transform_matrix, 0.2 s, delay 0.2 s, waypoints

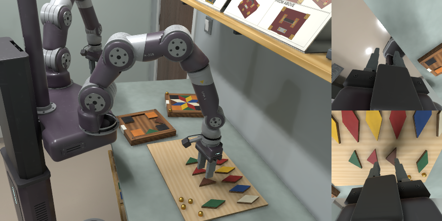R 356 -412 55, 0 1 -100, -20 -98 -1, 43. L 325 369 160, 1 0 -100, 30 -95 1, 42. Base. Camera -314 -972 756, 56 67 -48, 79 -61 6
right matrix: 0.981 -0.195 0.002 0.356 -0.196 -0.981 0.010 -0.412 0.000 -0.010 -1.000 0.055; gripper: 0.043
left matrix: 0.955 0.298 0.013 0.325 0.298 -0.955 -0.002 0.369 0.012 0.005 -1.000 0.160; gripper: 0.042
base: 0.000 0.000 0.000

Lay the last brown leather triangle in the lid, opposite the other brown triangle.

right matrix: 0.952 -0.305 0.006 0.354 -0.305 -0.952 0.003 -0.424 0.005 -0.004 -1.000 0.040
left matrix: 0.956 0.293 0.011 0.325 0.293 -0.956 0.006 0.370 0.012 -0.003 -1.000 0.159
